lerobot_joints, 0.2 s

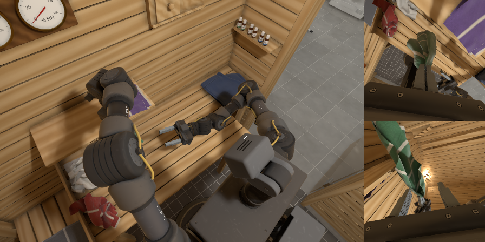R joints 67 46 -105 128 30 -3 57, 456 -26 353, 35 92 17, -94 35 0, 61. L joints 143 -4 -141 73 -54 69 -2, 556 93 506, -7 -2 -100, 25 -97 0, 2. Torso joints 806. Base. Camera 110 244 1189, 36 -40 -85, -72 -70 2
{"right_j1.pos": 66.8, "right_j2.pos": 45.9, "right_j3.pos": -104.8, "right_j4.pos": 128.1, "right_j5.pos": 29.8, "right_j6.pos": -3.4, "right_j7.pos": 56.5, "right_grip.pos": 55, "left_j1.pos": 142.8, "left_j2.pos": -3.7, "left_j3.pos": -141.3, "left_j4.pos": 73.1, "left_j5.pos": -53.6, "left_j6.pos": 69.3, "left_j7.pos": -2.4, "left_grip.pos": 2, "t1.pos": 806.0, "forward.pos": 0.0, "left.pos": 0.0, "turn_left.pos": 0.0}

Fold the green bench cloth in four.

{"right_j1.pos": 66.7, "right_j2.pos": 45.9, "right_j3.pos": -104.8, "right_j4.pos": 128.1, "right_j5.pos": 29.8, "right_j6.pos": -3.4, "right_j7.pos": 56.5, "right_grip.pos": 55, "left_j1.pos": 142.8, "left_j2.pos": -3.7, "left_j3.pos": -141.3, "left_j4.pos": 73.1, "left_j5.pos": -53.6, "left_j6.pos": 69.3, "left_j7.pos": -2.4, "left_grip.pos": 1, "t1.pos": 806.0, "forward.pos": 0.0, "left.pos": 0.0, "turn_left.pos": 0.0}
